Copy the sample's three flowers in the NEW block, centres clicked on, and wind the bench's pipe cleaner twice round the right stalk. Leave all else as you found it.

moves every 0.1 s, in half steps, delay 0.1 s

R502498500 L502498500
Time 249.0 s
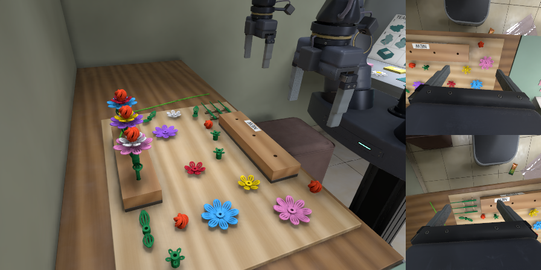C532 R544558455500600500532500405110e606465490 L555556363500600500532500405110e625467345

B504497501
B513491503
B526482506
B538474508
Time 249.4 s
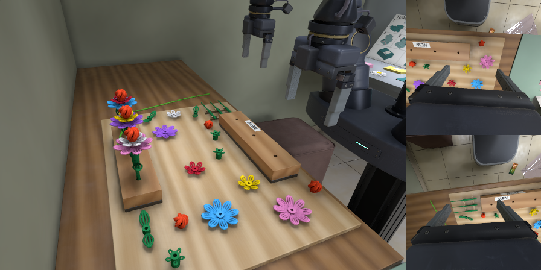C532 R541557455500600500533500405110e603465491 L553556364500600500533500405110e623467346

L494502503 B545469509
B548467510
B546469510
B541472509
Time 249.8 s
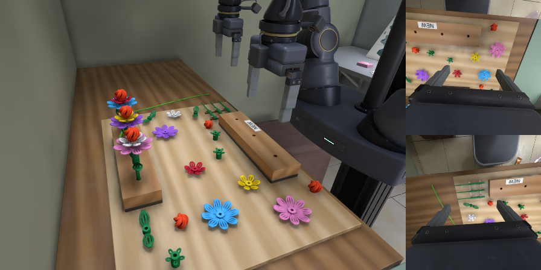C532 R517558459500600500535500406110e581465495 L531556367500600500535500406110e605468351

B531479506
B519487504
hold
hold
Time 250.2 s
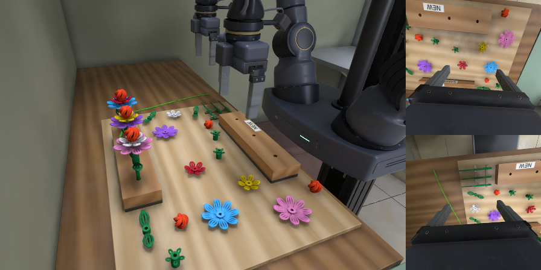C532 R503558460501600500537500407110e564465498 L519556369501600500537500407110e591467354

hold
hold
hold
hold
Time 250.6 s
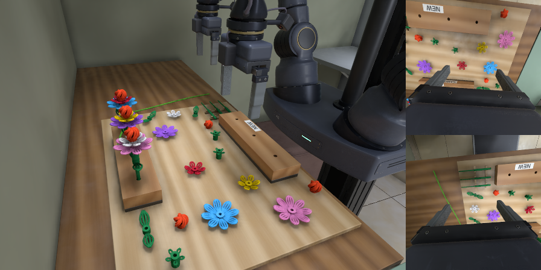C532 R504558460500600500537500407110e564465498 L520556369500600500537500407110e590467354

hold
R504502496488476505460 L487514485500516500460
R503506492475452512460 L469530469500534500460
R503508488465436515460 L454542456500548500460
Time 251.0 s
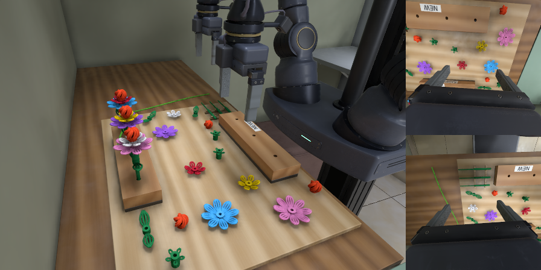C532 R504558459498600495547496412110e564465498 L517558367500600500530500405110e589468354

R505508487461432516500 L451544454500552500460
R507506487462428518460 L449548453500556500460
R509504487462428520460 L447548453500556502460
R511506487460426520460 L447548451500556502460
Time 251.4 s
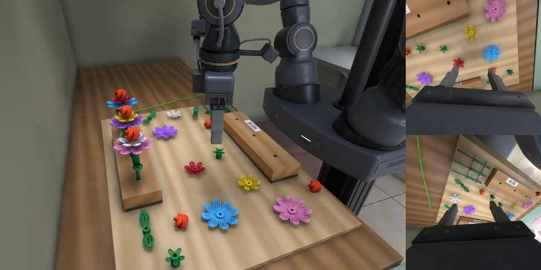C532 R505560457497594466583484447069e570465500 L507568357501600500492500400063e578474349

R513514487460424518462 L447546451500556502500
R513520489460422518500 L447548451500556502500
R513538491460426520500 L443550447500560502500
R513570493462430518500 L438556442498566500500
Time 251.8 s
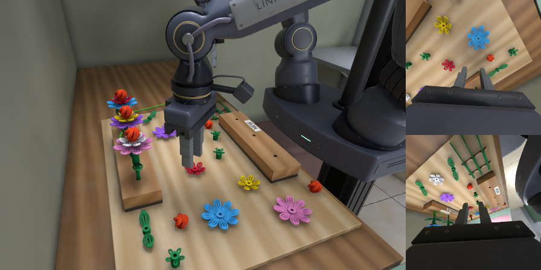C532 R507563454511581442599488501024e562465499 L495578347500600501454501411030e568485343

R514602495469442515500 L434560438498570500500
R508616497483466510500 L434560440500570502500
R506610499492486505500 L440554443500564502500
R506590499 L451542454500552502500
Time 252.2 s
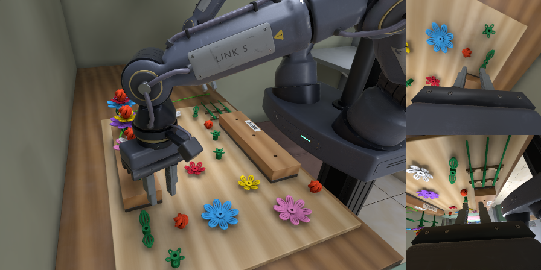C532 R508584453525571434594499535024e538475500 L481591334501600501417501444030e556501337

R504564500500498502500 L467530469500538502500
R502530500 L485514485
L498502496498506500500
hold
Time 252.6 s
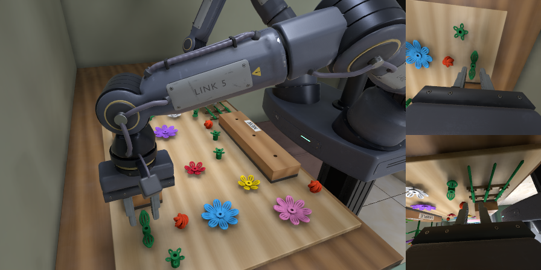C532 R509596453526570434593500537024e527484501 L475596329500600501407500463030e550513336

hold
hold
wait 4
R502498500 L504498500
R504496500 L506496499
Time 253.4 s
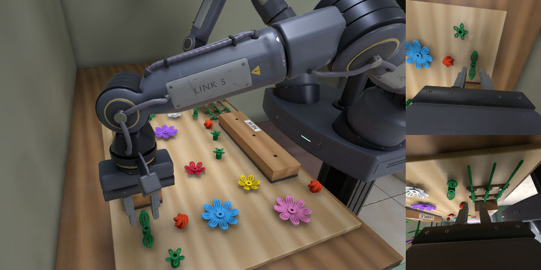C532 R509596453526571434593500536024e527484501 L475596329500600500407500464030e550513337

hold
R502498500
L502500500
R502500500
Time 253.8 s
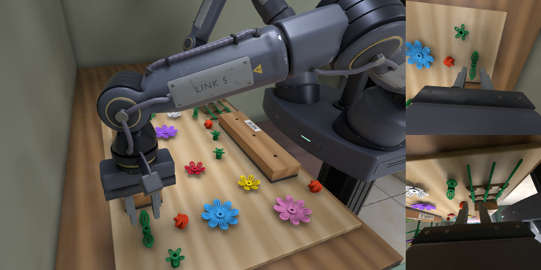C532 R509595453526571434593500536024e527483501 L476596329500600500407500464030e550513336

R504512496
R507528491
R509538489
R507536489500500500476
